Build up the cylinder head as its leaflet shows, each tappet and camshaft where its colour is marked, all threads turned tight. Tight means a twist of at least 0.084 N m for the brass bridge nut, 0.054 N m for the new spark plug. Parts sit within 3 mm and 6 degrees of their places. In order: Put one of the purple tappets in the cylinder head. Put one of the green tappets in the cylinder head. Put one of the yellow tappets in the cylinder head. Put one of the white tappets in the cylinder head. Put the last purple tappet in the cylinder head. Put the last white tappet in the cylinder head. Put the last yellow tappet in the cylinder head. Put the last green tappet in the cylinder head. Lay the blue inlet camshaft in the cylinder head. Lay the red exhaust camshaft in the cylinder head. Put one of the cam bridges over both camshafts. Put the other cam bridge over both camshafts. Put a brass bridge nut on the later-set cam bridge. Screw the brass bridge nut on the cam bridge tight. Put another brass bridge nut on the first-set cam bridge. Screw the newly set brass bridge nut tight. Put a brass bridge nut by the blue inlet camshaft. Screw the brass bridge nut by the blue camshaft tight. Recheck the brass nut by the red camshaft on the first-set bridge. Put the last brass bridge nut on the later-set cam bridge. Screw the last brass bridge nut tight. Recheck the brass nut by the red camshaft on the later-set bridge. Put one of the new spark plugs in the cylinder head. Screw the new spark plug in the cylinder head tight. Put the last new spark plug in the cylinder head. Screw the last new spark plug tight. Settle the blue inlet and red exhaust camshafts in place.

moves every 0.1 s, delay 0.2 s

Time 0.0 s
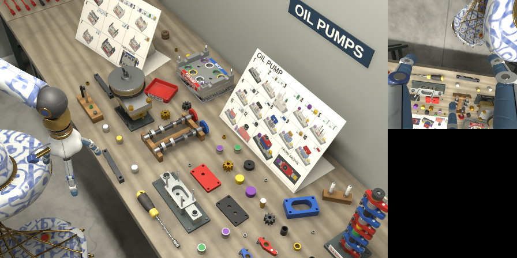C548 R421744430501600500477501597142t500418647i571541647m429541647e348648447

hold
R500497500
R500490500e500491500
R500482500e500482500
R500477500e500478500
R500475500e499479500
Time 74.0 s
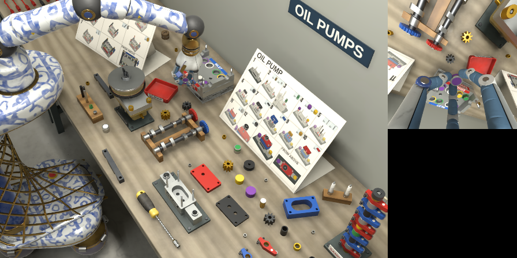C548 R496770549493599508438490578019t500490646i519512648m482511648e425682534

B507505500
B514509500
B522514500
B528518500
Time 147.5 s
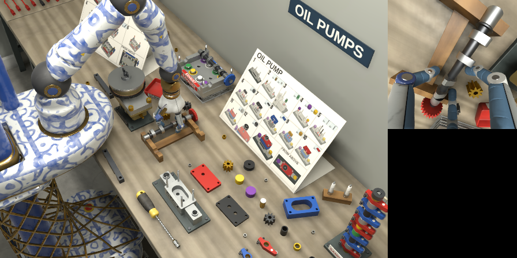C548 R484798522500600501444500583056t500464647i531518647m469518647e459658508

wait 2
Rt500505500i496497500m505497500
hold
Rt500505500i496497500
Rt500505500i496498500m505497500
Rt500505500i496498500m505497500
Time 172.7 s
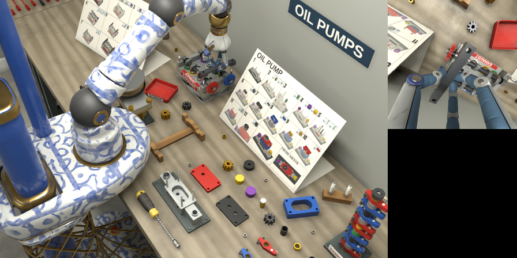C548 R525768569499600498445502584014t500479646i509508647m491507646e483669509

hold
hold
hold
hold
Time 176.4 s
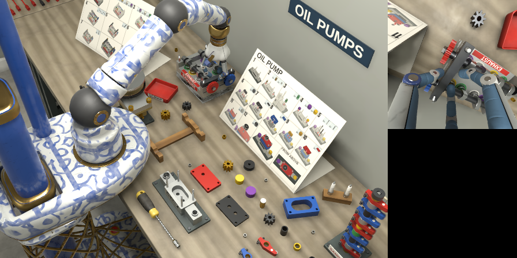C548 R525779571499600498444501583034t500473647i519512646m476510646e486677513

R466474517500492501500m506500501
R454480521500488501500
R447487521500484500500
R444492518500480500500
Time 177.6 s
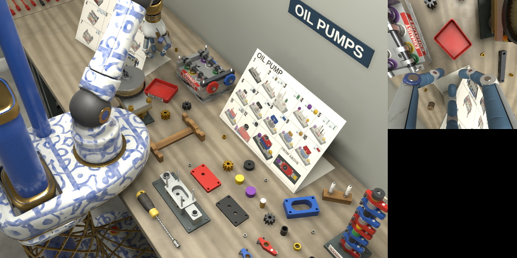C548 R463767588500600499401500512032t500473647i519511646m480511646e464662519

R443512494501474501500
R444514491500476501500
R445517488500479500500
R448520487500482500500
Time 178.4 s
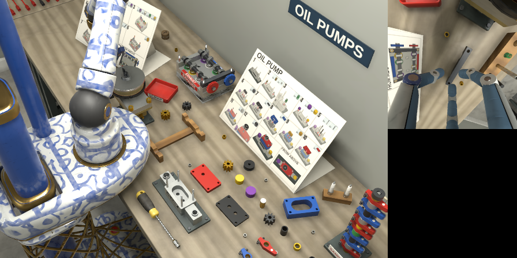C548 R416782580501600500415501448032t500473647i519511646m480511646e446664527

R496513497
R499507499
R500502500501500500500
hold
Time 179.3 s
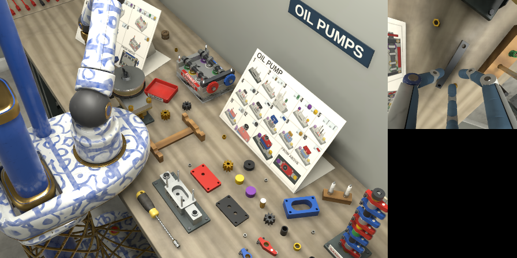C548 R411790578500600501417500445032t500473647i519511646m480511646e442669531

R500510501m495503500
R500511501
R499512501500499500500
R499513501
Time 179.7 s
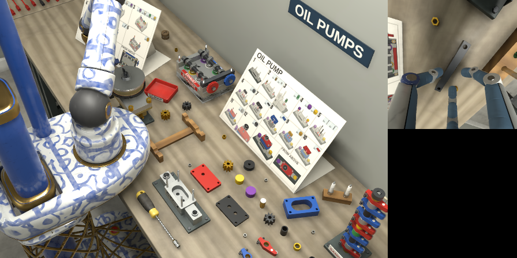C548 R411794579500600500417500445041t500471647i525514646m475515647e441671532

R500513501
R500512500
R500508500
R500504500
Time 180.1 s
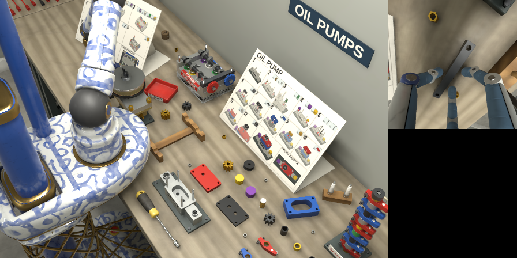C548 R410800579500600500417500444042t500471647i525515646m475515647e441675535

R500502500
hold
hold
hold
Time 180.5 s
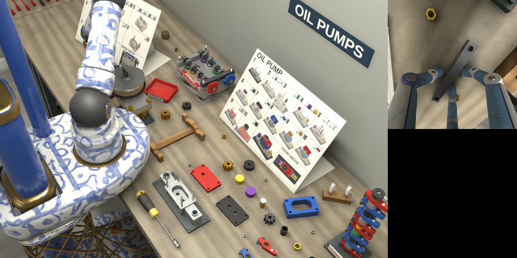C548 R410801579500600500417500444042t500471647i525515646m475515647e440676536

hold
Rt500512500i492496501m508495501
hold
Ri492495501m509495500
Rt500505500i494496500m506497499
Rt500506499i493495499m508495498
Rt500509498i491493497m510493497
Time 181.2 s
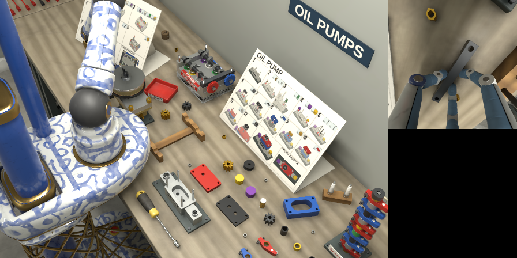C548 R410801579500600500417500444026t500480647i518511648m482511648e440676536

Rt500510496i490491495m511491495
Rt500512495i490489494m509489495
Rt500513493i494489494m506488494
Rt500515492i497489495m502488495
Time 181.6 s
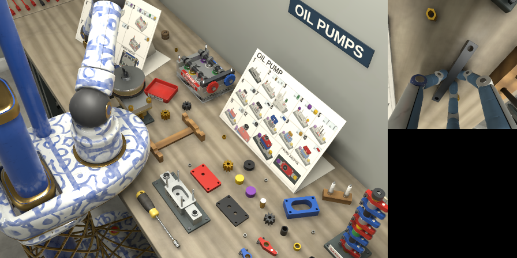C548 R410801579500600500417500444018t500481648i513510647m488510647e440676536

hold
hold
R500492500
R500484500
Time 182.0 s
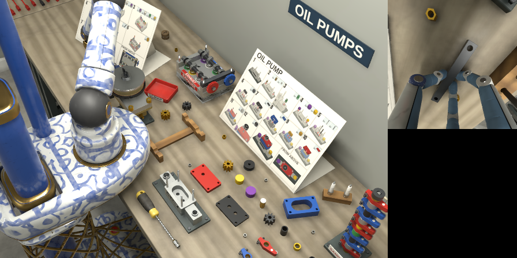C548 R410802579500600500417500444017t500480647i512509646m488509645e440676536

R501472499500501500500
R502461499500503500500
R505451498500505500500
R508445498499508500500
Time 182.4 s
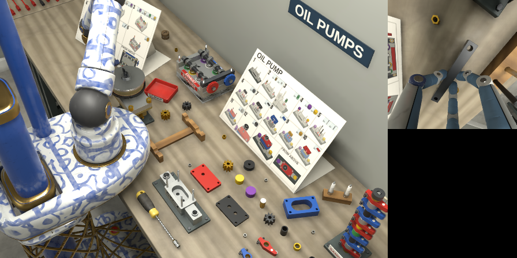C548 R411792579500600501416500445017t500480647i512509646m488509645e441672533

R512443497499512500500
R517443496499515500500
R523445496499518500500
R529448497499520499500
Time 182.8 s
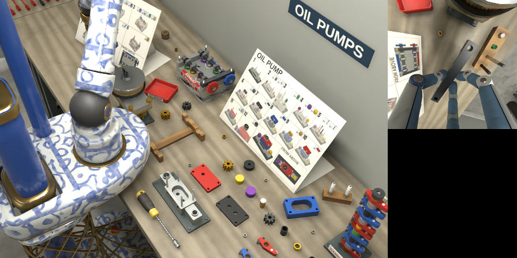C548 R415768578500600501409500458017t500480647i512509646m488509645e445658522

R534453498499522499500
R540458499499523500500
R546466501499524500500
R551473504499525499500
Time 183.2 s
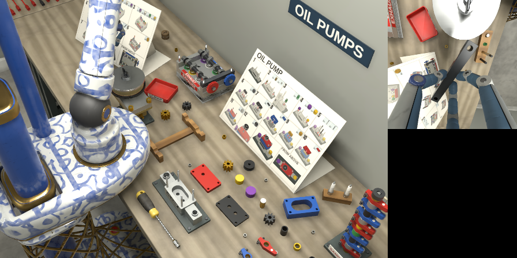C548 R429746577501600500401501489017t500480647i512509646m488509645e447647508

R554482508499526499500
R556491512500526499500
R556500516500525499500
R555507519500524498500
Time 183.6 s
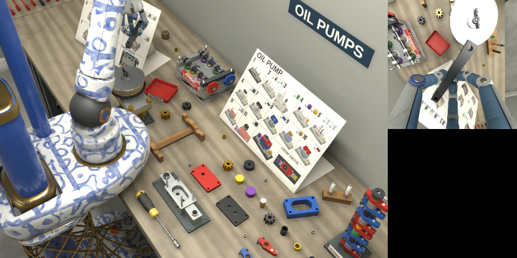C548 R452736579501600498404501527017t500480647i512509646m488509645e452645503

R551514522500523498500
R549520524500522499500
R546525527500520499500
R542530529500518498500
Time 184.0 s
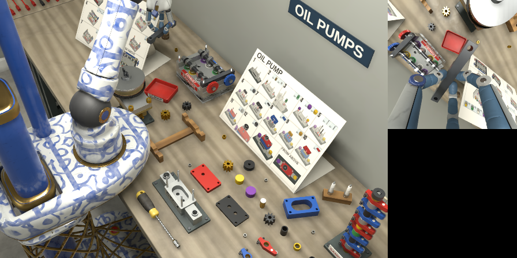C548 R476740588501600497420503560017t500480647i512509645m488508645e460653511

R537535529501515498500
R534538529501513498500
R527538526501509499500
R519536522501506499500
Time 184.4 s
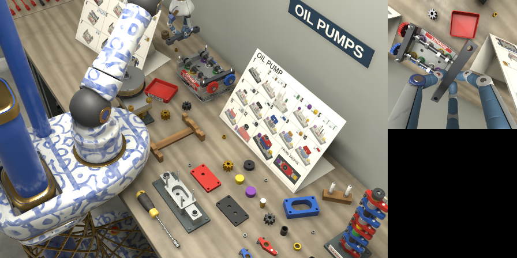C548 R494754600501600496439504579017t500480647i512509645m488508645e467672525

R511529514
R505523508501501499500
R501514504
R500507502
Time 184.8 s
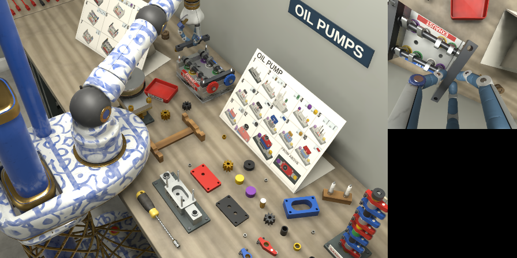C548 R502768607502600496446504584017t500480647i512509645m488508645e469695535

hold
hold
R500500500
hold
hold
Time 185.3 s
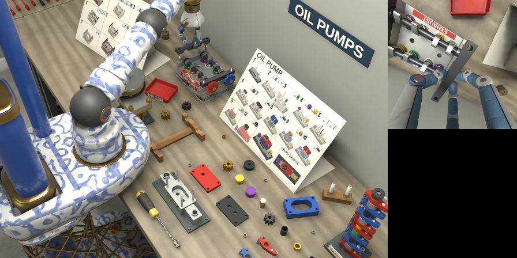C548 R502771608502600497446504584017t500480647i512509645m488508645e469699536

hold
R499503501498499499500
R499507501497499497500
R499510501
R499510500499500499500
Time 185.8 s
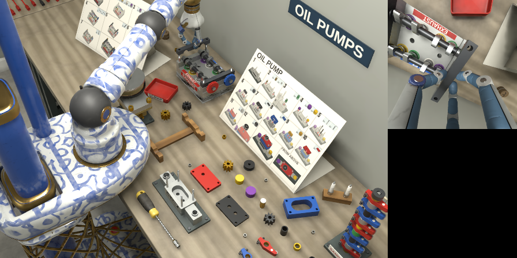C548 R502773608503600495445506584017t500480647i512509645m488508645e469702536

R500511500
R500512501
R500510500
R500510500
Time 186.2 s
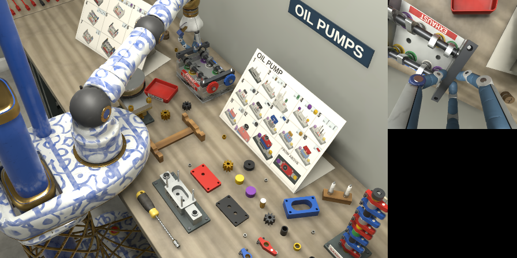C548 R502778608505600493445508583017t500480647i512508645m488508645e467707538

R500508500
R500505500
hold
hold
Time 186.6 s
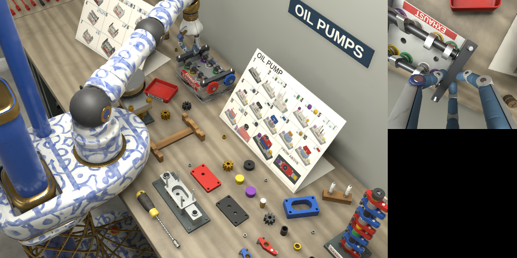C548 R502782608505600493445508583017t500480647i512508645m488508645e467709538

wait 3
Rt500491500i507504499m493504499
Rt500488499
Ri507504499m493504499
Ri509505500m491505500
R500500500t500503500i504502501m495502501
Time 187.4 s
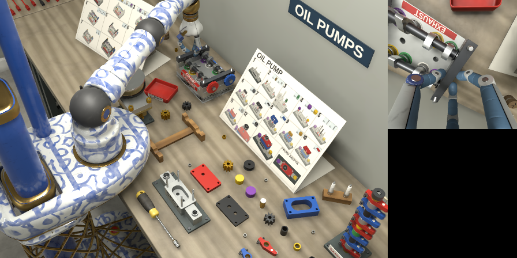C548 R502782609505600493445508583025t500474647i516510644m485510644e467710538

Rt500506500i502500502m497501502
Rt500506500m500499502
Rt500504500
Rm501499501
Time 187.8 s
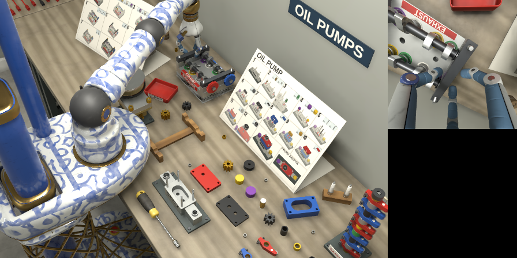C548 R502782609505600493445508583038t500471647i522514645m477514645e467710538

hold
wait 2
R500493500
R499485499
R494476494500499500500
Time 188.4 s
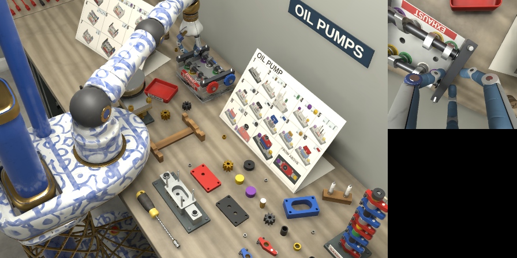C548 R502782609505600493445508583033t500475647i522512646m478513647e467710538

R486471487500497501500
R473474478500493501500
R461480472500490501500
R453487469499486502500
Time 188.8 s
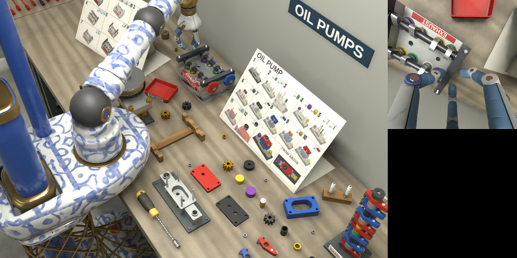C548 R499773606505600494444508582033t500475647i522512646m478513647e468694535

R450493470499482502500
R448497473499478502500
R446500476499475503500
R445503479499474503500
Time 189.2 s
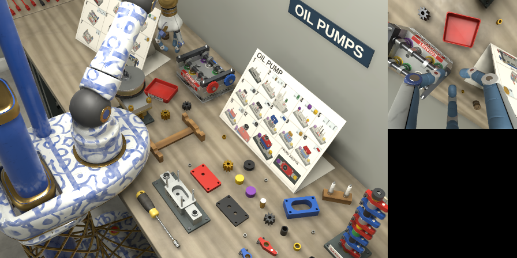C548 R480767594505600495428507569033t500475647i522512646m478513647e463668525

R445505482499473503500
R445506485500472503500
R445508488500472502500
R445509491500472502500
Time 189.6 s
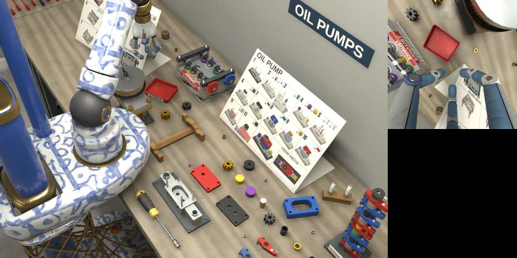C548 R455767585504600497407505535033t500475647i522512646m478513647e456659519

R444511494500473502500
R445513497500475502500
R445515499501477502500
R446518502501480501500
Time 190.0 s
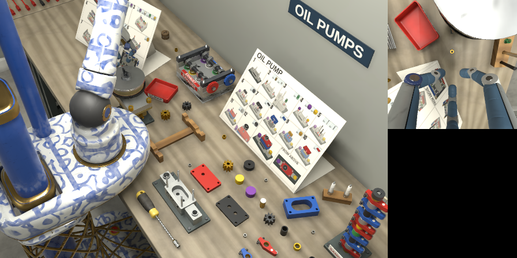C548 R430771580502600499400502493033t500475647i522512646m478513647e449658521

R447521505501483501500
R455524507501488501500
R464526506500492501500
R478523505500496501500
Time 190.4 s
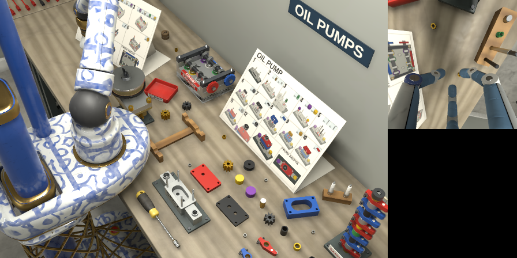C548 R406780581501600500408501462033t500475647i522512646m478513647e439665529

R488520503501498500500
R496513501
R498507501
hold
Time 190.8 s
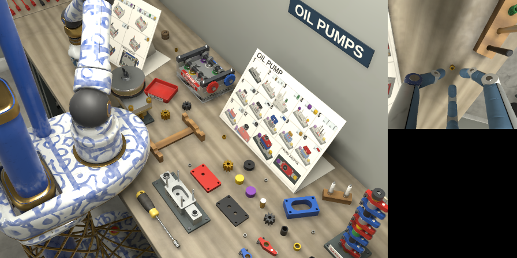C548 R395790584501600500411501454033t500475647i522512646m478513647e432674535

R501500500
R501500499
hold
hold
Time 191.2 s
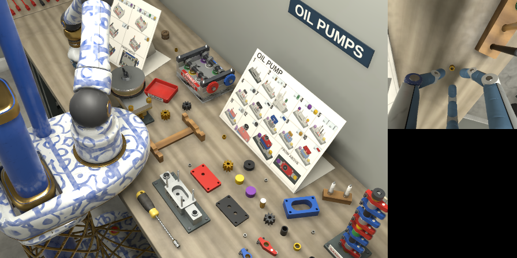C548 R394792584501600500411501454033t500475647i522512646m478513647e431675536

R500504500500498501500t500502500i499500501m502499500
R501509500500495501500t500501500i499500500
R501515501500492500500t500506498i494496498m507496497
R500519500500491500500t500502500i497498500m502498500
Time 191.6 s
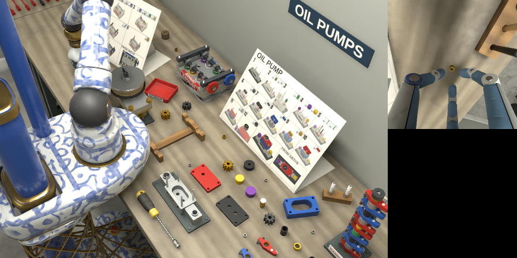C548 R394793584500600500412500453033t500476647i522512646m479512647e432676536

R500519500500493500500t500504499i495497498m505497498
R501515500500496500500t500499501i501500501m499501501
R500511500t500502499i497498499m503498499
R500506500t500506498i492496497m508496497
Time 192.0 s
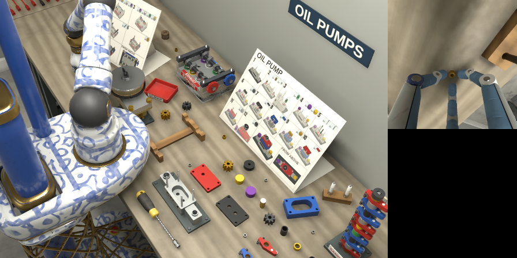C548 R394800584500600500418500443024t500479646i518510646m483510646e432681539

Rt500499501i501501501m498501501
R500501499
Rt500495502
Rt500495502
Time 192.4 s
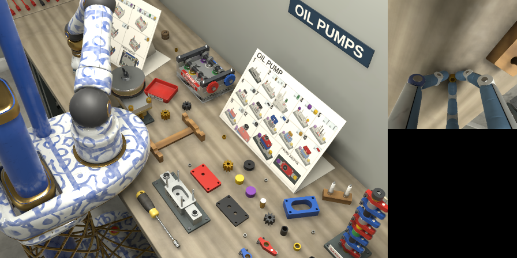C548 R394804584500600500418500442015t500483645i513508644m487507644e431683539

Rt500495502
Rt500495502i503502502m497502502
Rt500494502m497502502
Ri503502502m497502502
Rt500500501i500499501m500500501
R500501500t500504500i496498500m503498500
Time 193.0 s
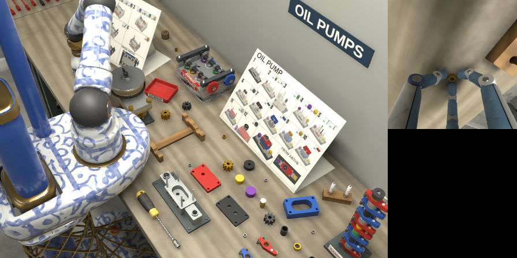C548 R394803584500600500418500442024t500479646i517510646m483510646e431683539

R500500500t500505500i496497500m504498500
R499500500500499500500t500506500i495497500m504497500
Rt500505500i496497500m504497500
Rt500505500i495497500m504497500
Rt500506500i495497500m504498500
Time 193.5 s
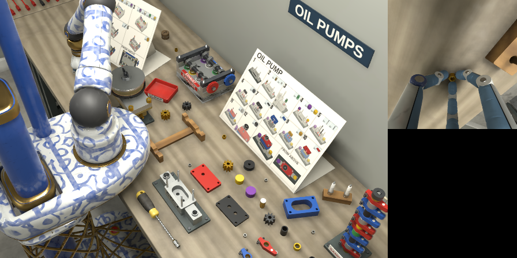C548 R394803584500600500419500442016t500483647i514508647m486508647e431683539

Rt500501500i499500500m502499500
Rt500505497i493496496m507497496
Rt500509494i487493492m513493492
Rt500513493i483490489m517490489
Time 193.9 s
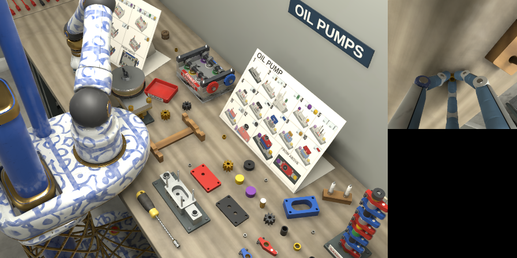C548 R394803584500600500419500441010t500487648i511506648m488507647e431683539

Rm515491490
hold
R500498500
R501492500
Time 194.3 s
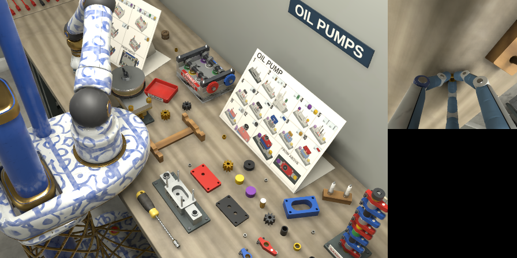C548 R394803584500600500419500441007t500488646i510506646m490506646e431683539

R501485500
R504474500
R508464501
R519457502500498500500
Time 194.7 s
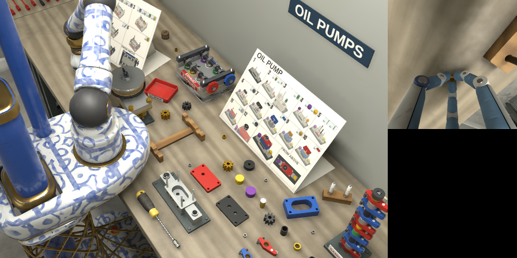C548 R394800584500600500419500441007t500488646i510505646m490506646e432681538

R530455505500496500500
R540459506499496500500
R546465507499495500500
R551471508499494500500
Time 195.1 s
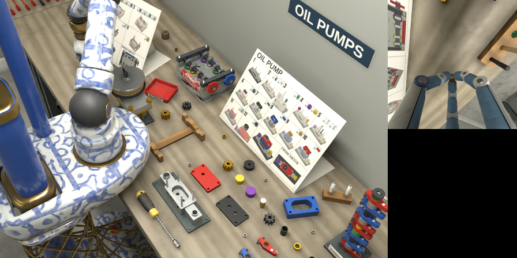C548 R402782585500600501421501439007t500488646i510505646m490506646e440669532

R553476508499493500500
R555480508500493500500
R556483508500493500500
R557486509499492500500
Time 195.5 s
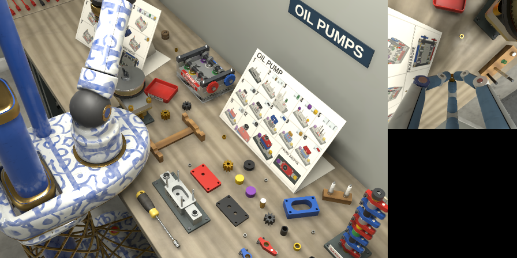C548 R425768589500600500426500432007t500488646i510505646m490506646e453664525

R557489509499493500500
R558492509500493500500
R558494509500493500500
R558498510500495500500
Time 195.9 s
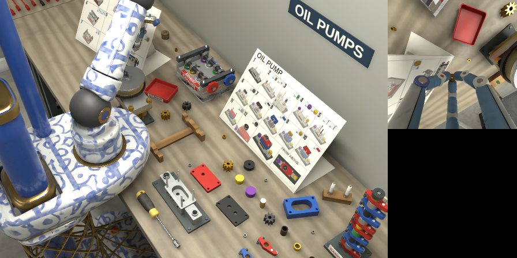C548 R450762592499600500434499424007t500488646i510505646m490506646e465665520

R556504509501496499500
R550511508501496499500
R541517506
R526519504
